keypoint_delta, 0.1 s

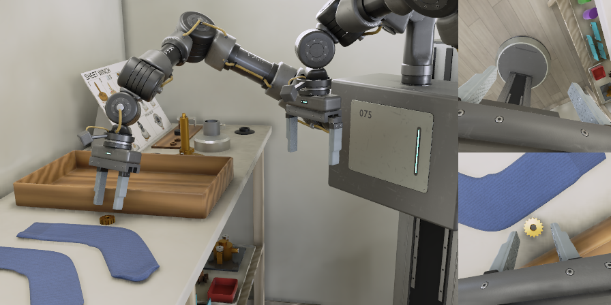R -277 422 1106, -18 94 -28, -84 0 54, 49. L 163 299 1045, 0 100 0, -57 0 82, 110. Base. Camera 468, -1 27 96, 100 2 0

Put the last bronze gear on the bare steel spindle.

R499508494 L500500500 B500500500
